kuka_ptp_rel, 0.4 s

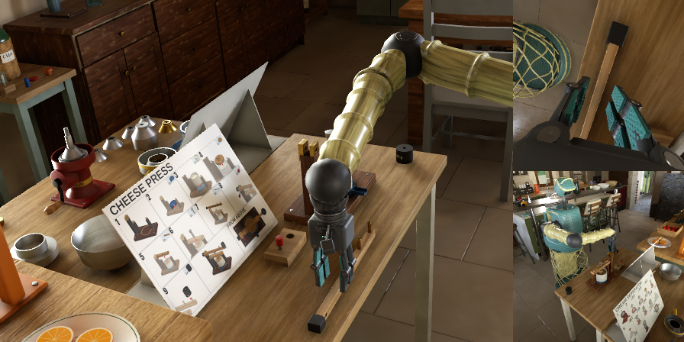R joints 99 7 81 110 96 79 3, 519 224 820, 0 0 -100, 99 17 0, 41. Torso joints 515. Camera -75 1129 1681, 57 -67 -48, -79 -60 -11

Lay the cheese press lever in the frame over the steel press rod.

PTP_REL {A1 -1.80, A2 -0.13, A3 -0.86, A4 -0.23, A5 -2.05, A6 -0.40, A7 0.18}
